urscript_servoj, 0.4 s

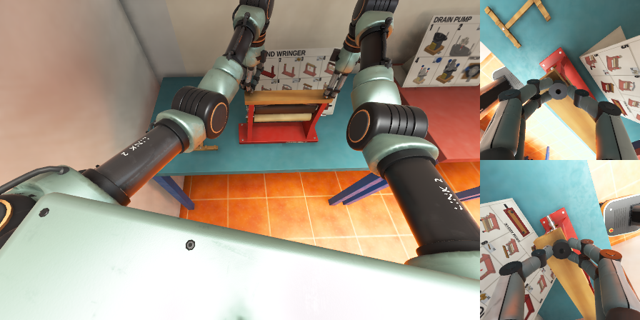R joints 72 -3 39 -1 -110 -167, 694 -206 268, 0 0 -100, -98 18 0, 19, tips 0 -18 145, 12 20 146, -12 18 146. L joints 69 -17 43 -6 -112 167, 667 74 269, 0 0 -100, 90 -44 0, 20, tips 0 18 145, 12 -19 146, -12 -18 146. Torso joints 749. Base. Camera 121 12 692, 47 9 -88, 19 -98 0
servoj([1.2484, -0.0547, 0.6742, -0.0198, -1.9209, -2.9151]) # right
rq_move(216) # right
set_thumb([0.000, -0.018, 0.145]) # right
set_index([0.012, 0.020, 0.146]) # right
set_middle([-0.012, 0.018, 0.146]) # right
servoj([1.1985, -0.2882, 0.7475, -0.1112, -1.9533, 2.9080]) # left
rq_move(215) # left
set_thumb([0.000, 0.018, 0.145]) # left
set_index([0.012, -0.019, 0.146]) # left
set_middle([-0.012, -0.018, 0.146]) # left
set_torso([0.749])
set_base([0.000, 0.000, 0.0000])

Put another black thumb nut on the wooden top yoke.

servoj([1.2375, -0.0549, 0.6850, -0.0204, -1.9196, -2.9152]) # right
rq_move(245) # right
set_thumb([0.000, -0.001, 0.139]) # right
set_index([0.012, 0.003, 0.139]) # right
set_middle([-0.012, 0.003, 0.141]) # right
servoj([1.1938, -0.2886, 0.7445, -0.1125, -1.9455, 2.9081]) # left
rq_move(244) # left
set_thumb([0.000, 0.001, 0.137]) # left
set_index([0.012, -0.004, 0.140]) # left
set_middle([-0.012, -0.005, 0.142]) # left
set_base([0.000, 0.000, -0.0002])
